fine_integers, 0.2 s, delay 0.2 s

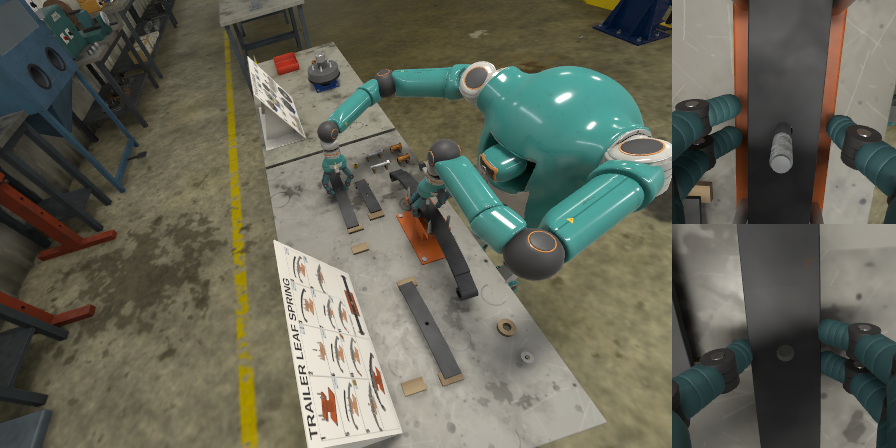R 534 -362 44, 6 16 -99, 99 -15 4, 38, tips 0 -27 145, 12 28 146, -12 28 146. L 357 -41 138, 0 -17 -98, -99 14 -3, 54, tips 0 36 146, 12 -35 146, -12 -35 147. Base. Camera 748 468 864, -13 -63 -77, -91 38 -17
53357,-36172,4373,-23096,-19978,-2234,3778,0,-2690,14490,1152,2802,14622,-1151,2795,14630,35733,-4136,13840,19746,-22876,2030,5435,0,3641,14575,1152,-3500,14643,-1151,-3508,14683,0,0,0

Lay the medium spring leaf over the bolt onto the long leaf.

52895,-34821,8046,-23112,-19989,-2246,2287,0,616,12941,1152,97,13689,-1152,88,13689,36850,-2305,17849,19770,-22803,2044,5488,0,3637,14581,1151,-3572,14647,-1151,-3546,14687,-11,19,0
